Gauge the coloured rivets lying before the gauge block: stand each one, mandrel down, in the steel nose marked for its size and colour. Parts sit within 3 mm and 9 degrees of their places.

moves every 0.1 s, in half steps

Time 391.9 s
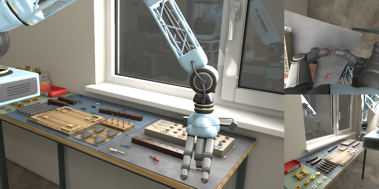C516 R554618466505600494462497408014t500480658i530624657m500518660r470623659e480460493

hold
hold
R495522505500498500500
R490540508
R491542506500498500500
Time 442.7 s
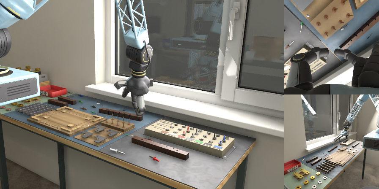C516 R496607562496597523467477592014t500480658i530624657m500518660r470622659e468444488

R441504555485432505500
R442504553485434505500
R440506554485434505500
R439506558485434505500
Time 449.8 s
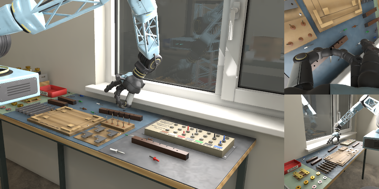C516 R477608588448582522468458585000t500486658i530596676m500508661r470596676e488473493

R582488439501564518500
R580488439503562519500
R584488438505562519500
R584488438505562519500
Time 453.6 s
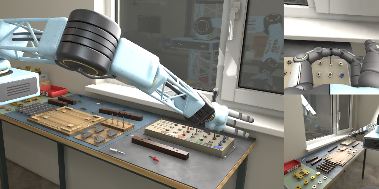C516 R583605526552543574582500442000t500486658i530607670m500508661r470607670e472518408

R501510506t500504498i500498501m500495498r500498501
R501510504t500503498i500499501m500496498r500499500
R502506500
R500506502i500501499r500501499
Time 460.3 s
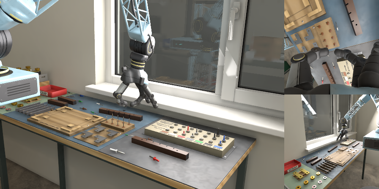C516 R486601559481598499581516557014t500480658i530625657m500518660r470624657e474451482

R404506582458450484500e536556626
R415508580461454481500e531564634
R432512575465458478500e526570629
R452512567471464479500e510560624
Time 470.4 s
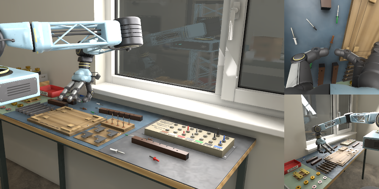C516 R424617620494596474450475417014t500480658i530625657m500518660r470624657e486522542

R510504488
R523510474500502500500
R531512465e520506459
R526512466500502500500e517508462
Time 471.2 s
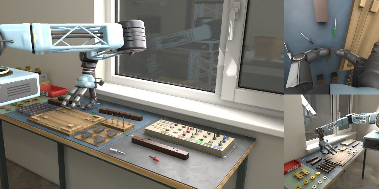C516 R430624613494596474448475418014t500480658i530625657m500518660r470624657e490525535

R500514500
R500512500
Rt500499500
R498510498
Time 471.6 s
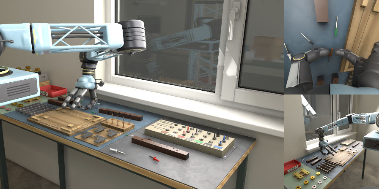C516 R430625613495597475448476418013t500481657i530625657m500518660r470624657e490525535

hold
Rt500498501
hold
Rt500502501m500496500
R500504498t500504501m500495500
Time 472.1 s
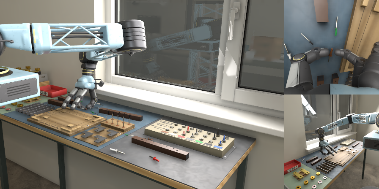C516 R430625613495597475448476418013t500481657i530625657m500517660r470624657e490525535

Rt500504501m500495500
Rt500504501m500495500
Rt500504501m500495500
Rt500504500m500495500
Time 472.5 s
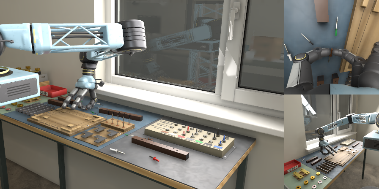C516 R430625613495597475448476418002t500485658i530625657m500511660r470624657e490525535

Rt500504500m500496500
Rt500504500
Rt500500499m500498498
Rt500502498i500497503m500494496r500497503
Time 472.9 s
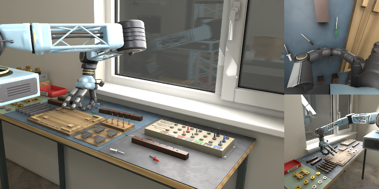C516 R430625613494597475448475418000t500487658i530625657m500509661r470624657e490525535

Rt500503497i500493506m500492495r500493506
Rt500504497i500493506m500492495r500493506
R500500500i500492506m500491495r500492506
R500494500i500492506r500492506
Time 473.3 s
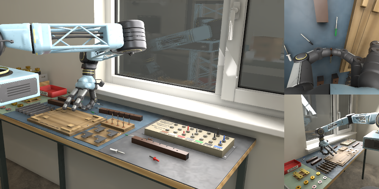C516 R430625613494596474448475418000t500487658i530617663m500509660r470617663e490525535

R500484500i500492506r500492506
R498474500i500492505r500492505e500492498
R498476500i500492505r500492505
R500486500i500493504r500492505
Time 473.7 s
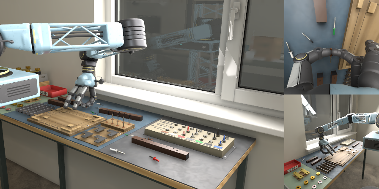C516 R430621613494596474448475418000t500487658i530607670m500509660r470607670e490523535

Ri500493504r500492505
Ri500494503r500493504
hold
R502498498i500496502
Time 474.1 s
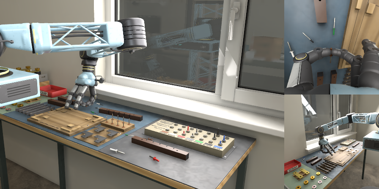C516 R430620613494596474448475418000t500487658i530600674m500509660r470599675e490523535

R518490489500502498500
R540480479501504494500i500496501r500498500e512478468
R565474465501508494500e521470441
R585474456501514494500i500498501r500498501e523474427
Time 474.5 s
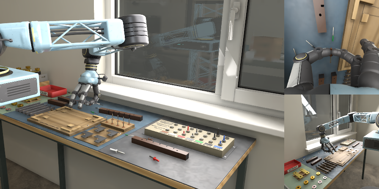C516 R437617609496597475445477420000t500487658i530595676m500509660r470596676e492519528

R603476447501520494500e524470411
R609476444501526494500e524472401
R599480449503542496500e520482400
R581484458506556501500e519498396
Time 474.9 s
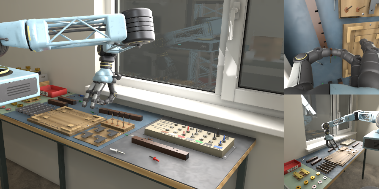C516 R458612599494597477430480432000t500487658i530595677m500509660r470595676e497514509

R567488465509564506500e514508399
R561488468509566508500e510506398
R556492469508566510500e505508401
R552492471508564510500e502514407
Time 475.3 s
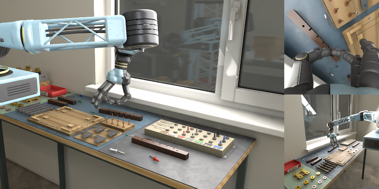C516 R471610592482598489408479468000t500487658i530595677m500508660r470595676e499515489

R552492473508564510500e499512404
R550492472508564510500e496516410
R547494474508564512500
R545492474510564514500
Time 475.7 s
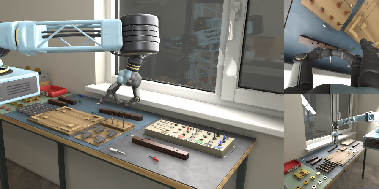C516 R481608587473596505404473511000t500487658i530595677m500508660r470595676e499518471

R543496473510564514500e485520412
R543494473508564514500e483516416
R541494475508564514500e480518417
R541494477507564516500
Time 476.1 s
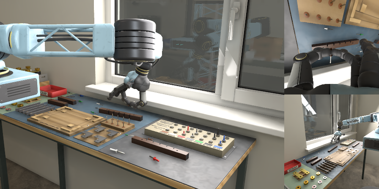C516 R490607582470593523422462549000t500487658i530595677m500508660r470595676e495521454

R539494476509564518500
R539496476509564518500e475512426
R539496476507564518500e474514430
R537496476507562518500
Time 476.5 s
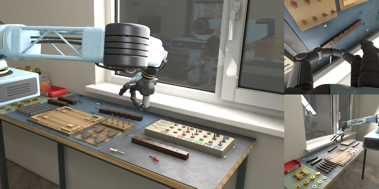C516 R498606578474587541456451576000t500487658i530595677m500508660r470595676e491523439

R536496478509562518500
R534496478509562520500e470498438
R536496478509562520500e473496446
R536496478507562519500e476488455
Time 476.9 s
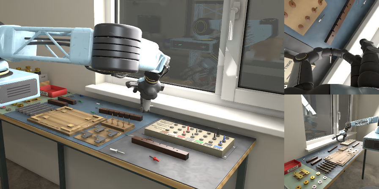C516 R505606574483582555499444583000t500486658i530595677m500508660r470595676e485523428

R536494478507562519500
R534498478509562520500
R534494480509562520500e480452474
R530494481507558519500e484446485
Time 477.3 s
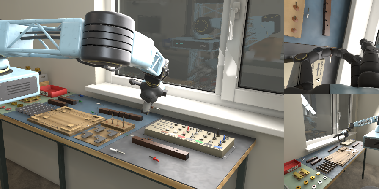C516 R513604570498577563541443571000t500486658i530595677m500508660r470595676e481516421

R527496483507552518500e489442496
R525496486506546513500e491436503
R525498486506544511500e494442509
R523498488506542511500e494474499
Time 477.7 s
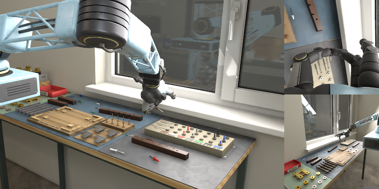C516 R519604567512575565568446549000t500486658i530595677m500508660r470595676e479504421

R523498488506540511500e494502489
R521498487504540511500
R522498490504542511500
R524496488506546511500
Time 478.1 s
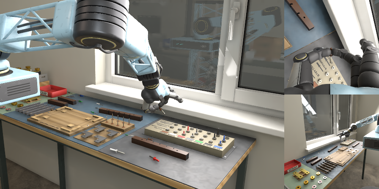C516 R523603564524574563583451526000t500486658i530595677m500508660r470595676e478507418

R529496485508550510500
R533498484510558510500
R535496484512562510500
R538496482513566508500
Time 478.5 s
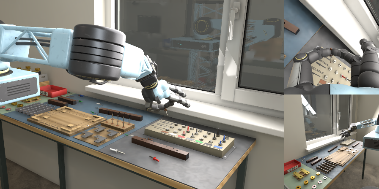C516 R531603561541573555590458489000t500486658i530595677m500508660r470595676e476526413

R535496484513566504500
R533498486516566503500
R533500488516562501500e503602527
R520500491510542500500e504568523
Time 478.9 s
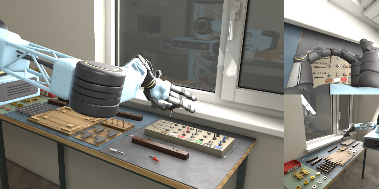C516 R538602557560569540577464447000t500486658i530595677m500508660r470595676e476546416

R507502497
hold
hold
hold
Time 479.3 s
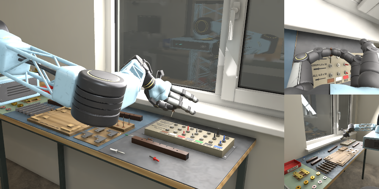C516 R539602556563569536572465440000t500486658i530595677m500508660r470595676e476550417

hold
R513500496507524497500
R526500490515550495500
R530502489520564491500
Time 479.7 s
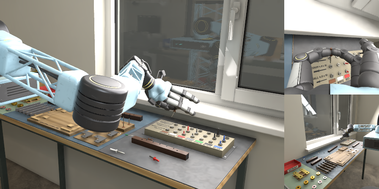C516 R542602555569566529562467428000t500486658i530595677m500508660r470595676e477556421

R531502487520562489500
R524502490517554487500
R519504493512544488500e526506549
R513504494510538488500e545440547
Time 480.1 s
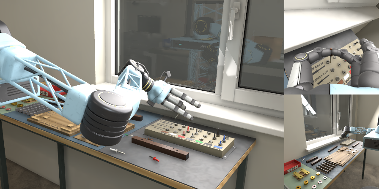C516 R547602553580559511532474409000t500486658i530595677m500508660r470595676e480567432

R515502495511536486500e554406550
R511502498508528489500e539436544
R506500499505516497500e518474526
hold
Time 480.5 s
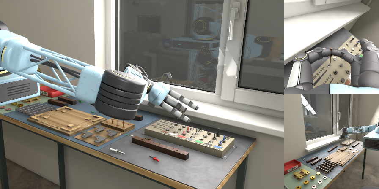C516 R549603552585552496509479403000t500486658i530594677m500508660r470595676e487554439

hold
hold
hold
R496496501499486506500
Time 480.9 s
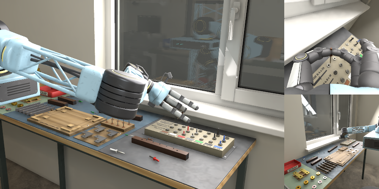C516 R549603552585553496509479403000t500486658i530594677m500508660r470595676e487554440

R493492503500472510500
R492488501502464513500
R491490504502462513500
R491492504502462513500
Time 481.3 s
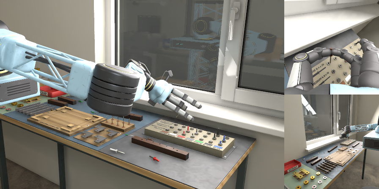C516 R548601553579560516534481408000t500486658i530594677m500508660r470595676e484548429

R491492504502462511500
R491492504500462510500
R491494504501462508500
R491496504501462506500
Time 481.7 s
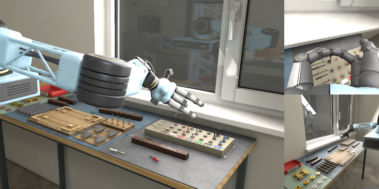C516 R546600554568564535557483419000t500486658i530594677m500508660r470595676e479540419

R491498503501460504500
R491498504502460502500
R491498504504462501500
R491502503504462499500
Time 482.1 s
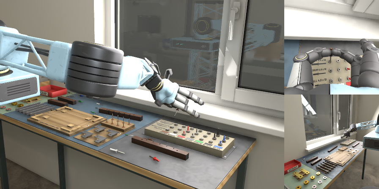C516 R544600556557564552576485436000t500486658i530594677m500508660r470595676e475532412

R493502503507462497500
R493504505507462497500
R493506505509462497500
R491508504511462496500
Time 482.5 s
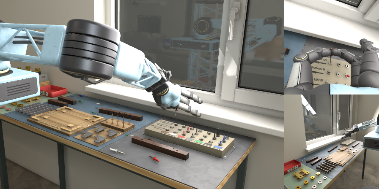C516 R542601557543560568589485457000t500486658i530594677m500508660r470595676e473521409

R493508503513462494500
R493508503515464495500
R495508503515464497500
R495508503515464497500
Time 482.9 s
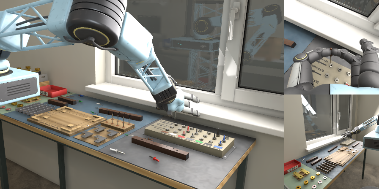C516 R541602558526551582597485479000t500486658i530594677m500508660r470595676e476503417

R497508504515464497500e531436577
R495508503511476498500e520478546
Re509494520
hold
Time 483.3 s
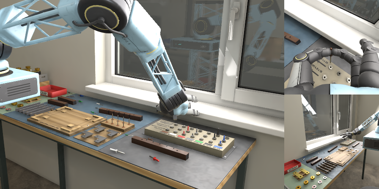C516 R540603559515546588598484491000t500486658i530594677m500508660r470595676e481495428

hold
hold
R501506484508498499500
R501512470514496499500
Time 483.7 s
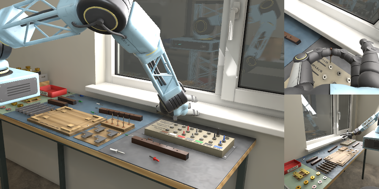C516 R540603559515544588598484492000t500486658i530594677m500508660r470595676e480496427

R505516472e493542468
R503512492e500528488
R501510504e502514498
R502510502e504508503
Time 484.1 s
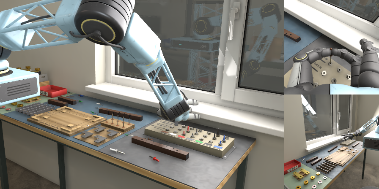C516 R540606556514540591598484492000t500486658i530594677m500508660r470595676e480502423

R502508502e502508500
R502506502e502506500
R500506500e502502502
R501504494
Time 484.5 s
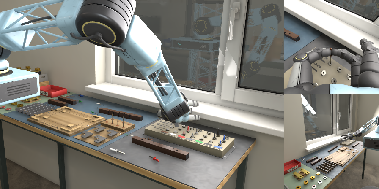C516 R541608556514540591598484492000t500486658i530594677m500508660r470595676e480503424

R500500488
R501498482
R502496480
R503496482
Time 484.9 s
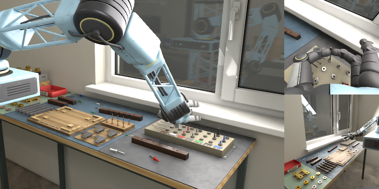C516 R541607552514540591598484492000t500486658i530594677m500508660r470595676e480501423

R504496489
hold
hold
R500500500
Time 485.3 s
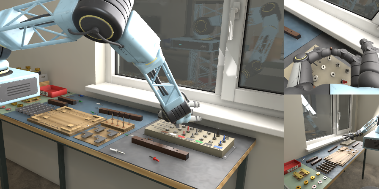C516 R541607551514540591598484492000t500486658i530594677m500508660r470595676e479500423

hold
R501500496
R504500491
R504506489
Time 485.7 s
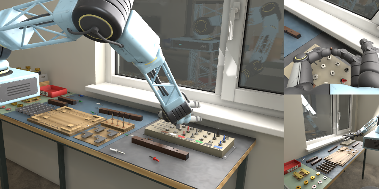C516 R542607550514540591598484492000t500486658i530594677m500508660r470595676e479500423

R501514492
R500522498e501526492
R500522500e501528492
R500518500e503520496
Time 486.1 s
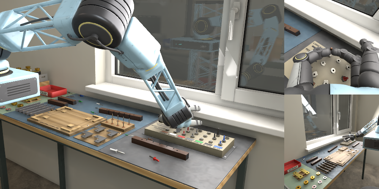C516 R542611549514540591598484492000t500486658i530594677m500508660r470595676e479504421

Re502508500
hold
hold
R500500502t500503499m500496498
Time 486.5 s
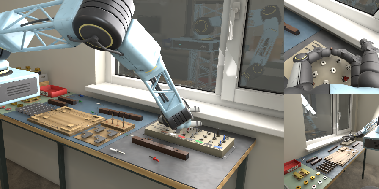C516 R542612549514540591598484492000t500486658i530594677m500508660r470595676e479504421

Rt500500499m500499500
R500502500t500499500m500501500
hold
Rt500498500m500502500
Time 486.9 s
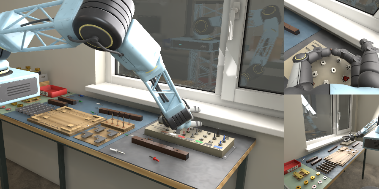C516 R542612549514540591598484492000t500485658i530594677m500509661r470595676e480505421

R498498502t500497500i500507497m500505500r500507496
R498490500t500494500i500517491m500508500r500516491
R496482497i500520487m500507500r500519488
R495468495t500497500i500518487r500516489
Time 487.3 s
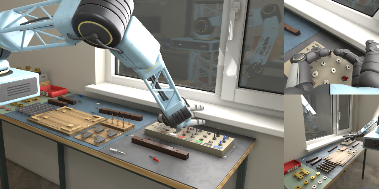C516 R541610549514540591598484492013t500480658i530612667m500516661r470612667e479503421

R493462495i500513490r500513490
R495470495i500509493r500509493
Ri500505496r500506495
Ri500503497r500504497
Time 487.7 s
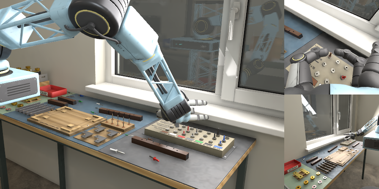C516 R540605548514540591598484492015t500479658i530623658m500517661r470623658e477498421

Rt500501500
hold
R498496502496500497500
R493492505487498492500
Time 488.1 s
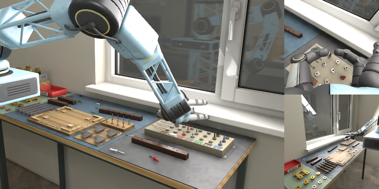C516 R540605548514541590598483492014t500480658i530624657m500517661r470625657e477497421

R480486511477494484500e495444519
R466484518465490478500e492420533
R448484527458484474500e492400554
R435484533452480473500
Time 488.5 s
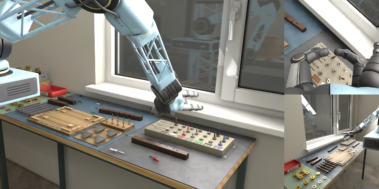C516 R532602552515559579594467506014t500480658i530624657m500517661r470625657e476483427

R428488538452476473500
R426490538454474475500
R429494536457474478500
R437494533463476481500
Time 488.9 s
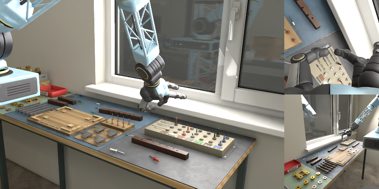C516 R518601559515578561584457533014t500480658i530624657m500517661r470625657e474460449

R444496531468478484500
R448496527470480486500
R453498524474480487500
R457498523477482490500
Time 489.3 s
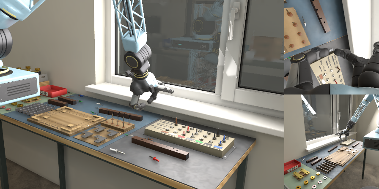C516 R508601564516587547573457553014t500480658i530624657m500517661r470625657e469445473

R462500518479484492500
R464498520479484492500
R462498522479484490500
R464500518481484493500
